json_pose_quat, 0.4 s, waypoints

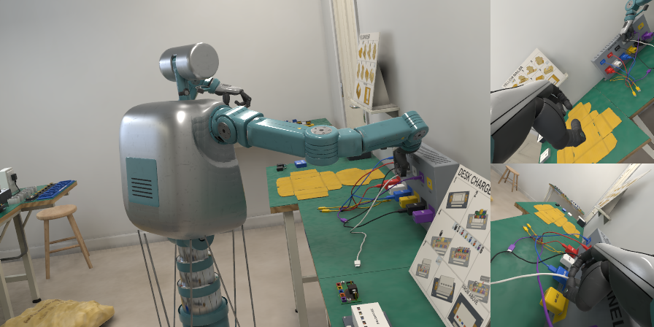R 440 -548 960, 7 15 -99, 74 66 16, 0, tips 17 38 106, 21 52 109, 7 45 63. L 442 154 1172, 18 -18 -97, -69 68 -26, 13, tips 17 -28 107, 17 -67 108, 6 -44 74. Base. Camera -1052 -1556 1424, 64 74 -20, 73 -67 -15
{"right": {"position": [0.440, -0.548, 0.960], "rotation": [0.003, 0.406, 0.910, 0.085], "gripper": 0.000, "thumb": [0.017, 0.038, 0.106], "index": [0.021, 0.052, 0.109], "middle": [0.007, 0.045, 0.063]}, "left": {"position": [0.442, 0.154, 1.172], "rotation": [0.049, -0.383, 0.914, -0.121], "gripper": 0.013, "thumb": [0.017, -0.028, 0.107], "index": [0.017, -0.067, 0.108], "middle": [0.006, -0.044, 0.074]}, "base": [0.000, 0.000, 0.000]}

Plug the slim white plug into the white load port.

{"right": {"position": [0.442, -0.550, 0.960], "rotation": [0.002, 0.410, 0.908, 0.089], "thumb": [0.018, 0.045, 0.103], "index": [0.021, 0.045, 0.105]}}
